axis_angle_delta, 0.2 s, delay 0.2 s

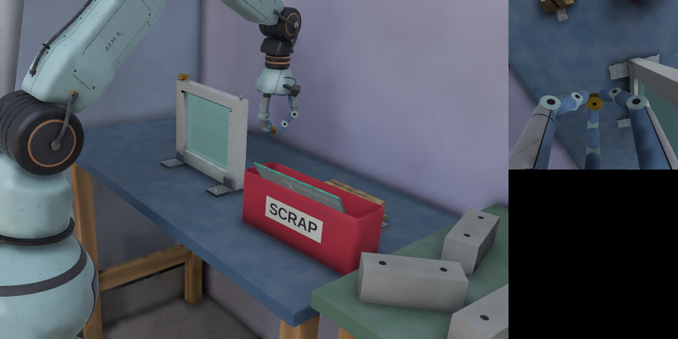R 511 187 138, 1 1 -100, -87 49 0, 21, tips 0 -16 146, 17 9 146, -17 10 146. Base. Camera -85 -907 512, 42 83 -36, 90 -43 5

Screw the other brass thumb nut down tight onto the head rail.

position: -3.5 -1.1 8.8; rotation: -0.02 0.01 1.00 18.6; gripper: 0.5; thumb: 0.0 0.9 -0.4; index: -1.2 -0.6 -0.6; middle: 1.3 -0.7 -0.6
